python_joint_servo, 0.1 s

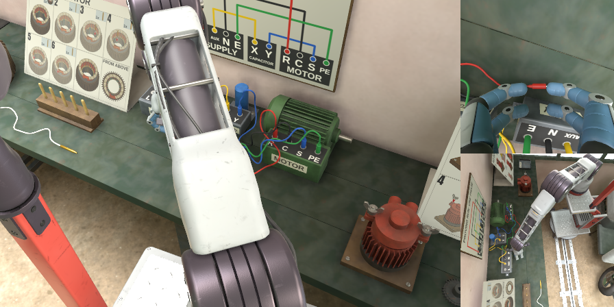R joints -38 66 79 -4 30 -61, 734 407 47, 9 2 -100, -22 98 0, 27, tips 19 -21 131, 18 22 130, -18 22 131, -18 -22 131. Torso joints 545. Base. Camera -11 -83 965, 59 26 -76, 37 -93 -2
arm.servo_j([-0.662, 1.151, 1.380, -0.074, 0.528, -1.070])
arm.gripper.move(0.027)
arm.move_thumb(0.019, -0.021, 0.131)
arm.move_index(0.018, 0.022, 0.130)
arm.move_middle(-0.018, 0.022, 0.131)
arm.move_ring(-0.018, -0.022, 0.131)
torso.move(0.545)
base.move(0.000, 0.000, 0.000)

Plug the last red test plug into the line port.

arm.servo_j([-0.664, 1.179, 1.355, -0.077, 0.525, -1.048])
arm.gripper.move(0.023)
arm.move_thumb(0.019, -0.018, 0.131)
arm.move_index(0.018, 0.019, 0.130)
arm.move_middle(-0.018, 0.018, 0.131)
arm.move_ring(-0.018, -0.019, 0.131)
